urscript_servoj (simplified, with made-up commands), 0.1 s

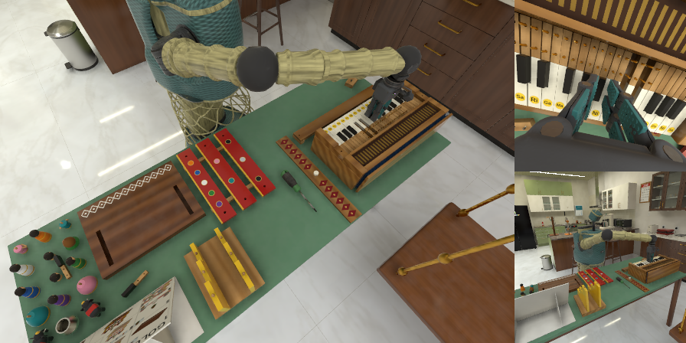R joints 114 9 66 73 118 82 72, 838 100 142, -1 -4 -100, -27 -96 4, 19. Torso joints 456. Base. Camera 904 -714 890, -31 38 -87, 79 62 -1
servoj([1.9885, 0.1572, 1.1599, 1.2757, 2.0557, 1.4285, 1.2597])
rq_move(212)
set_torso([0.456])
set_base([0.000, 0.000, 0.0000])

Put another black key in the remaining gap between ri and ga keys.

servoj([2.0135, 0.1541, 1.1739, 1.2576, 2.0742, 1.4615, 1.2491])
set_base([0.000, 0.000, 0.0004])
